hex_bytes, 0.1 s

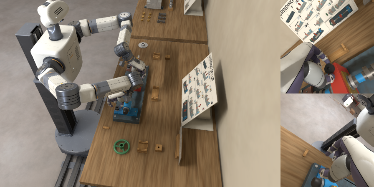R -135 963 791, 0 100 0, -99 0 15, 22, tips 15 21 124, 15 72 125, 6 44 74, -10 40 66, -21 39 60. L -9 992 1055, 0 100 0, -99 0 14, 17, tips 14 -24 124, 16 -67 125, 6 -44 69, -10 -42 62, -21 -41 56. Base. Camera 1145, 0 74 68, 100 0 0

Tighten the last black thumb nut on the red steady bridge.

800800800800800800C68800800800800800800800800800800800800800800800800800800800800800FFF7FE7A57F18058527E4800800800800800800800800800800800800
